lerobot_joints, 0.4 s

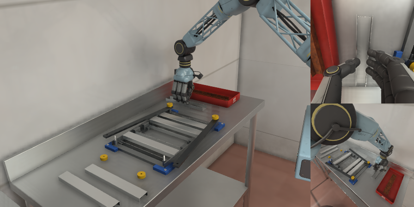R joints 37 52 14 79 -14 50 -97, 759 -379 39, 0 1 -100, 21 98 1, 17, tips 0 -18 175, 30 22 178, 0 22 178, -30 22 177. Torso joints 469. Camera 169 1003 665, 45 -80 -40, -88 -47 -5
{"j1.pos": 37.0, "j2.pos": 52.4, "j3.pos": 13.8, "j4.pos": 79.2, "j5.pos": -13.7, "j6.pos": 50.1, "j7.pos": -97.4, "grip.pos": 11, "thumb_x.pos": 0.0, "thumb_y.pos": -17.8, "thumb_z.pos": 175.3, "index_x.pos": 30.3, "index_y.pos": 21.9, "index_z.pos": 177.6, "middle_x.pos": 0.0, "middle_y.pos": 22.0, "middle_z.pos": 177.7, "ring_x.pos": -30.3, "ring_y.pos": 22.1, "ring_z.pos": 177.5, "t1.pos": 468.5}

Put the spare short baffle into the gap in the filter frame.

{"j1.pos": 37.1, "j2.pos": 49.4, "j3.pos": 14.3, "j4.pos": 79.4, "j5.pos": -13.2, "j6.pos": 52.8, "j7.pos": -97.4, "grip.pos": 1, "thumb_x.pos": 0.0, "thumb_y.pos": -1.1, "thumb_z.pos": 168.2, "index_x.pos": 30.3, "index_y.pos": 13.8, "index_z.pos": 175.4, "middle_x.pos": 0.0, "middle_y.pos": 13.7, "middle_z.pos": 175.2, "ring_x.pos": -30.3, "ring_y.pos": 14.3, "ring_z.pos": 174.6, "t1.pos": 468.8}
